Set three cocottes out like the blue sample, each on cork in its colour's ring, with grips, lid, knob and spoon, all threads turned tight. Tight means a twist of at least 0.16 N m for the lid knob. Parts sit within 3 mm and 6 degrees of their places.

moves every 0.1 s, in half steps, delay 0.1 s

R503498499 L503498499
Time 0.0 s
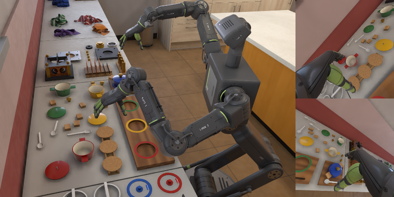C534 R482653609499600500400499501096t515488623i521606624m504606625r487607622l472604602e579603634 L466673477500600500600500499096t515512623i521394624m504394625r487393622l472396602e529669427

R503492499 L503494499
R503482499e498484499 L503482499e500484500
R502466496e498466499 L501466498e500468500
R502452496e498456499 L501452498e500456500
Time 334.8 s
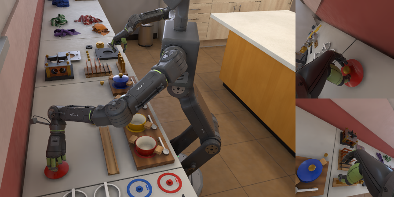C534 R461675648500600500401500511042t515518624i523575625m506576625r490540566l478539560e548623690 L407721447500600500495500600035t515478624i524428625m506428625r490460566l479461559e477653451

hold
Lt500491500i499510500m500510500
L499496502t500489500i499512500m500512500
L497494501t500498500i500501500m500501500
Lt501494498i500501498m500501498r500499499l500500499
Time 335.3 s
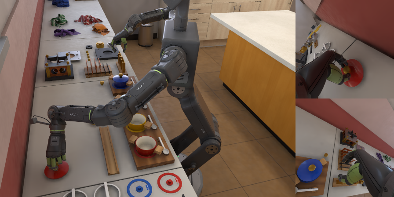C534 R461675648500600500401500511042t515518624i523575625m506576625r490540566l478539560e548623690 L407721448500600500495500600022t515473625i524436626m506436626r490460566l479461559e477653451

Lt501485496i499505498m500504497r500500497l500500497
L501500498t502481494i499508498m499508497
L501502498500506500500r500500497l501500497
L503504499500520500500t502482495i499510498m500510497r500500497
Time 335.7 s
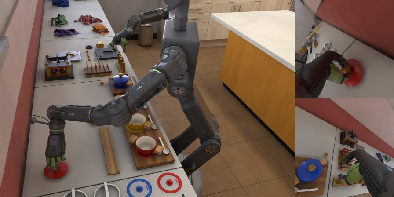C534 R461675648500600500401500511042t515518624i523575625m506576625r490540566l478539560e548623690 L406721448500600500496500600020t515470624i524435625m506435625r491460563l479460557e477653451

L503506499500540500500r500500497l500499498
L503506499503566499500t501483495i498510497m500509497r500500497l500500498
L503506499503584499500t501482494i498509497r500500497l500500498
L503506499501592498500
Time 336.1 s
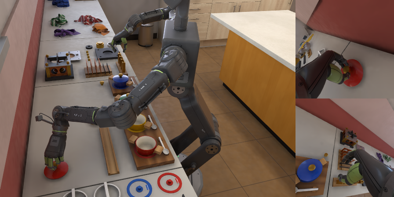C534 R461675649500600500401500511042t515518624i523575625m506576625r490540566l478539560e548623690 L406721447500600501532499595019t516471624i524436625m506436625r491460559l479460554e485650443

L504506502500594500500m500508497r499499498l500499498
L504506502500594500500
L504506500503592499500
L506506501503594499500r500499499l500499499
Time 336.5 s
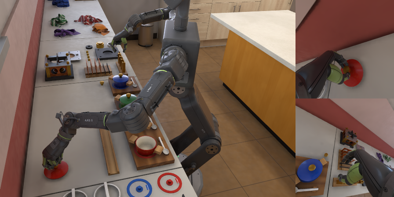C534 R461675648500600500401500511042t515518624i523575625m506576625r490540566l478539560e548623690 L406721447500600500585500552019t515471624i523436625m506436625r490459557l479459552e496645434

L505506502503592499500
L505506504513574499500
L502504505526554496500t500482494r500498499
L503502512529552493500
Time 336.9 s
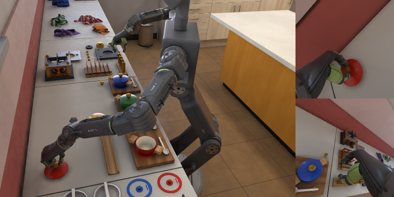C534 R461675648500600500401500511042t515518624i523575625m506576625r490540566l478539560e548623690 L406721448502600506600498496019t515470624i524436625m506436624r490459556l478458551e498642432

L505502513518574495500
L507506505498604504500
L507508499487628514500
L505508493484612521500
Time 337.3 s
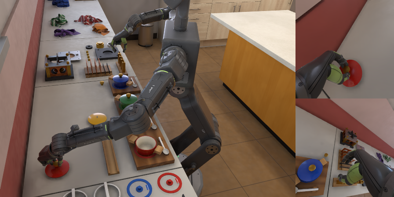C534 R461675648500600500401500511042t515518624i523575625m506576625r490540566l478539560e548623690 L407721449509599510586498448019t515471624i524436625m506436624r490457556l478458551e492648437

L502508495490562517500
hold
hold
L502500496500500500500t500483495m500507498
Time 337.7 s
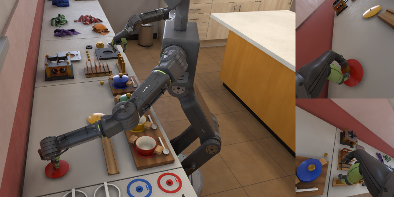C534 R461675649500600500401500511042t515518624i523575625m506576625r490540566l478539560e548623690 L407721448499600500550500413019t516470624i524436625m506436624r490457556l478458551e484651444

Lt500492498i499504499m500504499
L502504496499500497500t500501500i500499500m500500499
Lt500502500i500498500m500498500
L503502497498496499500t500504500i500496500m500496500
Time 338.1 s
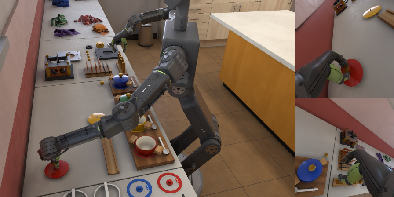C534 R461675648500600500401500511042t515518624i523575625m506576625r490540566l478539560e548623690 L407721448500600500549500413022t516472624i524434625m506435624r490457556l478458551e483651444

L503502497498466499500t500504500i500496500m500496500
L503500497500434500500
L504496500502428501500e559472452
L504494502499434502500
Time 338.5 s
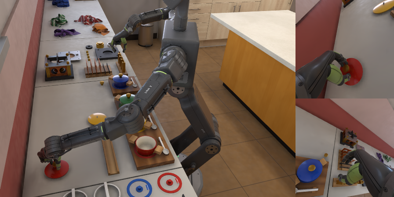C534 R460675648500600500401500511042t515518624i523575625m506576625r490540566l478539560e548623690 L407722447501600500574499433030t516476624i524430625m506430624r490457556l478458551e494648436

L499496502499438502500
L499498502500440500500
L502498501500446500500
L502498501502448501500t500501500m500499500r500502504l500502504
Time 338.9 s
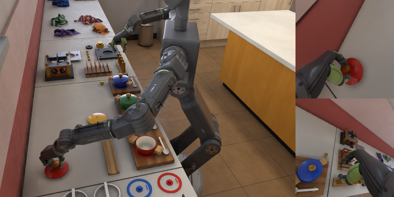C534 R461675648500600500401500511042t515518624i523575625m506576625r490540566l478539560e548623690 L407722447501600500596498472031t516476624i524430625m506430624r490457556l478458551e498643432

L502498501502450501500i500499500r500501504l500501503
L501496503500446500500t500502501m500499501r500502507l501502506e508518501
L500496500498436499500e508538508
L501498498499428502500r500500503l500500503
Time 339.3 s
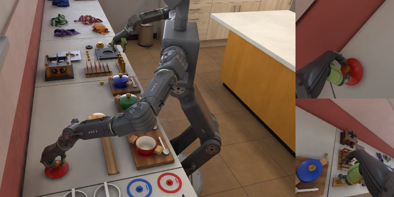C534 R461675648500600500401500511042t515518624i523575625m506576625r490540566l478539560e548623690 L407722448502600501599498511034t515477624i524429625m506429625r490459562l479461556e499646432

L499496497498418504500r500500502l500500502
L500496500499408502500r500500502
L500498500500402500500
L501498498498402499500r500500501l500500501
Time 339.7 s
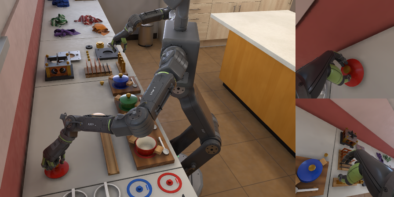C534 R461675648500600500401500511042t515518624i523575625m506576625r490540566l478539560e548623690 L407722447500600501579499562034t515478625i524429625m506429625r490460565l479461559e496651436

L502498501498402499500
L502498501498404499500
L502498501498424499500e447512555
L504498502500454500500
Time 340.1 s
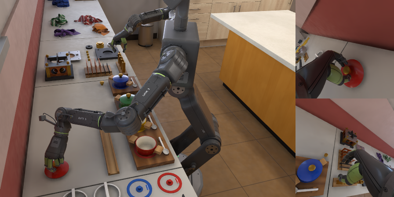C534 R461675648500600500401500511042t515518624i523575625m506576625r490540566l478539560e548623690 L407722447499600501510499599034t515478625i524429625m506429625r490460566l478461560e482660451

L503496499500480500500
hold
hold
hold
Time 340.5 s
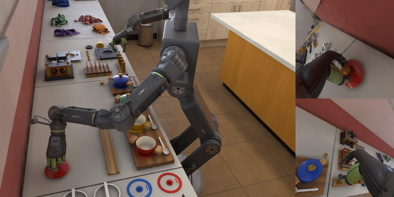C534 R461675648500600500401500511042t515518624i523575625m506576625r490540566l478539560e548623690 L407722447499600501496499600034t515478625i524429625m506429625r490460566l478461560e480660453

Lt500496500i500502500m500503500
L498498504t500490500i500509500m500509500
L497494507t500492499i499503500m500503499l501500499
L498494504500498500500t501488497i499504499m500504498r500500497l501500497
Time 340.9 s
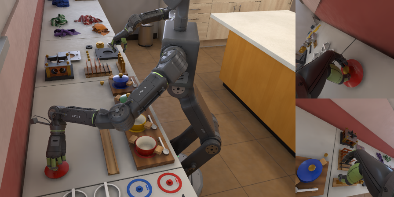C534 R461675648500600500401500511042t515518624i523575625m506576625r490540566l478539560e548623690 L406722448500600501496499600024t515473625i524434625m506434626r490460566l478461560e479660453

Lt502485495i499504498m500505497
L500500500500500500500t501487496i499506498r500500497l501500497
L500502500t501486496i499509498m499510497r500500497l501500498
L502502501500512500500l500500498
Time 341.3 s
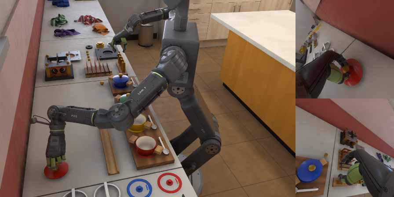C534 R461675648500600500401500511042t515518624i523575625m506576625r490540566l478539560e548623690 L406722448500600501495499600020t515469624i523434625m506434625r490460562l479461556e479660454

L502504501500528500500t501485495i499509498r500500497l500500498
L502506501502552501500t500484495l500500498
L503506499502574501500t500483495r500499497l500499498
L503506499501588498500l500499498
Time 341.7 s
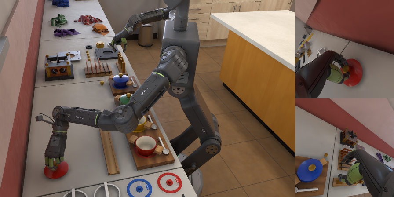C534 R461675649500600500401500511042t515518624i523575625m506576625r490540566l478539560e548623690 L406722448499600501531499595020t515470624i523435625m505435625r491460559l479460553e486658446

L503506499501594498500r499499498
L503506499501592498500
L504506500501594498500r499499499l500499499
L504506500503594499500
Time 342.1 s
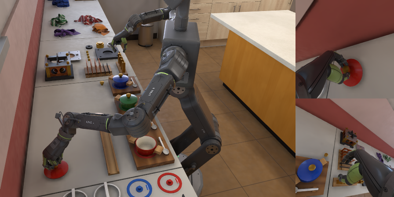C534 R461675648500600500401500511042t515518624i523575625m506576625r490540566l478539560e548623690 L406722448501600500585499553020t515470624i523435625m505435625r490459557l479459552e496652436

L504506500503592499500
L504506500504588500500
L503504503515574500500
L501504507523562497500r500499499
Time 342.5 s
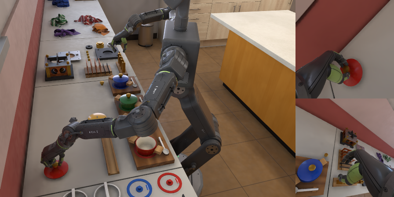C534 R461675648500600500401500511042t515518624i523575625m506576625r490540566l478539560e548623690 L406722448502600502600498499019t515470624i523435625m505435624r490458556l478459551e500647432

L503504508515570496500
L505506504502594501500
L505508498490616509500
L504508495487616514500
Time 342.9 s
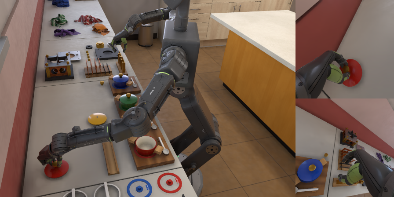C534 R461675648500600500401500511042t515518624i523575625m506576625r490540566l478539560e548623690 L406722448505600503575499434019t516470624i523435625m505436624r490457556l478459551e491653440

L504506495493574510500t499483494
L504506495498528504500
L504506495500506500500
hold
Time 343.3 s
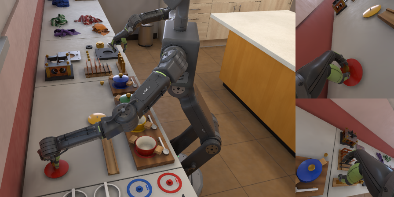C534 R461675649500600500401500511042t515518624i523575625m506576625r490540566l478539560e548623690 L406722448500600500549500413019t516469624i523435625m505435624r490457556l478459551e484654445

L501500498500500500500t498488496i499507498m500506498
L502500496t499496499i500502499m500502499
L503502497t500501500i500499500m500499500
Lt501503500i500497500m500497500
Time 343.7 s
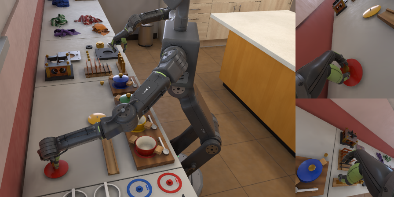C534 R461675648500600500401500511042t515518624i523575625m506576625r490540566l478539560e548623690 L406722448500600500549500413021t516470624i524434625m505435625r490457556l478459551e483654446

L503502497498494499500t500504500i500495500m500496500
L504502495498464499500
L503498497498434499500t500502500m500498500
L504496500500426500500t500503500r500501502l500501502
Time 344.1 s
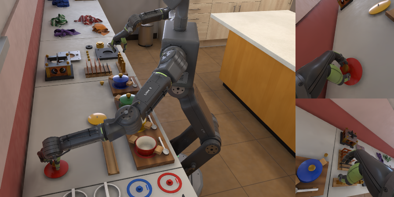C534 R460675648500600500401500511042t515518624i523575625m506576625r490540566l478539560e548623690 L406723447501600499570498428030t516474624i524429625m505430625r490457556l478459551e491654439

L504496502501430503500t500502500i500501500
L501496503501436503500
L501496503500438500500r500500501
L501498503500440500500
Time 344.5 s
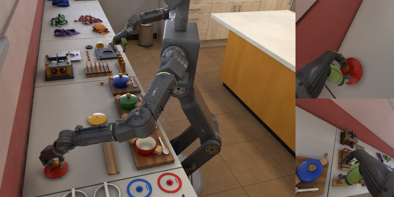C534 R461675648500600500401500511042t515518624i523575625m506576625r490540566l478539560e548623690 L407722447501600499593499464032t516476624i524429625m505430625r490458558l478460553e499650434

L501496503502444501500
L502496501502442501500t500501500r500501503l501500502e513518501
L502498501500434500500m501499500r500501504l500500503e512544512
L501498498499422502500i500499500r500501504l500500503
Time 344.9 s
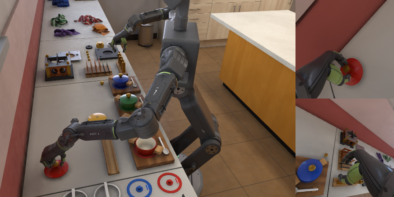C534 R461675648500600500401500511042t515518624i523575625m506576625r490540566l478539560e548623690 L407722448501600501599498514032t516477624i524430625m506430625r490459561l478460555e502652433

L499494497499412502500r500500504l500500503
L499494497497406501500m500500501r500500502
L501496498497402501500r500500502
L501498498498400499500r500500502l501500501
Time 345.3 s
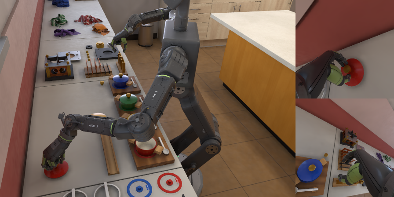C534 R461675648500600500401500511042t515518624i523575625m506576625r490540566l478539560e548623690 L407722447500600501568500574033t516477624i524429625m506429626r490460564l478460558e496661441

L500496500500400500500
L502496501500402500500
L504496502498422499500l500501501
L503498503499452497500t500500501
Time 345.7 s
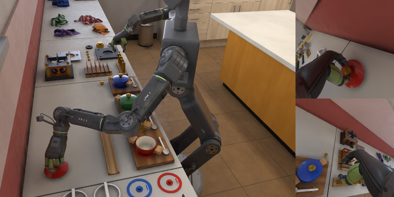C534 R460675648500600500401500511042t515518624i523575625m506576625r490540566l478539560e548623690 L407722447499600501506500600034t515478624i524429625m506429626r490460566l479460559e484668455

L502498501501476498500
hold
hold
hold
